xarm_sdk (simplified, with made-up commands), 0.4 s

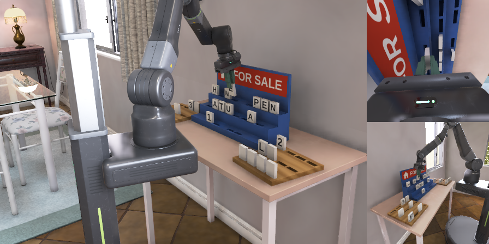R 497 345 976, 18 4 -98, -95 -24 -19, 11. Base. Camera -203 -1191 1391, 28 90 -33, 95 -31 -5
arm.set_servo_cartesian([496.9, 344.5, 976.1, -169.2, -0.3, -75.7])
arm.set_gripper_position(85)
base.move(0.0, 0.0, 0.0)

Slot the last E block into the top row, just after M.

arm.set_servo_cartesian([510.0, 346.5, 950.5, -169.2, -0.3, -75.7])
arm.set_gripper_position(0)
base.move(-0.1, -0.2, 0.0)
